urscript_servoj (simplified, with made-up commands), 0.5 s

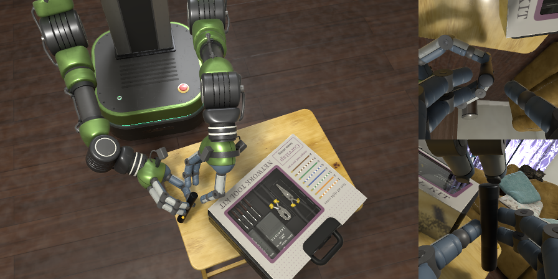R joints -10 33 51 67 -59 -24, 796 60 705, 81 59 1, 46 -65 61, 12, tips 0 -14 144, 12 16 146, -12 14 146. L joints -6 34 82 1 -59 -142, 783 93 761, 32 -44 -84, 91 38 16, 33, tips 0 26 145, 12 -25 146, -12 -24 146. Torso joints 370. Camera 1073 53 1573, -45 10 -89, 19 98 1
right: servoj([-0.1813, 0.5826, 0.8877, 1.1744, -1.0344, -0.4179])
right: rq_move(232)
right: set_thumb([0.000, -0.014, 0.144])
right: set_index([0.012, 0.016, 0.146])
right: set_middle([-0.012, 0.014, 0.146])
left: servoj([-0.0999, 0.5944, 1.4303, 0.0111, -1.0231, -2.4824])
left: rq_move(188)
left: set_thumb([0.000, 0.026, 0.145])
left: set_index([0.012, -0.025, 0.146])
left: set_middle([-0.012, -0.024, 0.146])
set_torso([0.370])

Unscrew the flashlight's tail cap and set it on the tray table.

right: rq_move(255)
right: set_thumb([0.000, 0.012, 0.131])
right: set_index([0.012, -0.007, 0.135])
right: set_middle([-0.012, -0.012, 0.132])
left: servoj([-0.1158, 0.6093, 1.3646, -0.0043, -0.9868, -2.4813])
left: rq_move(209)
left: set_thumb([0.000, 0.020, 0.145])
left: set_index([0.012, -0.020, 0.146])
left: set_middle([-0.012, -0.020, 0.146])
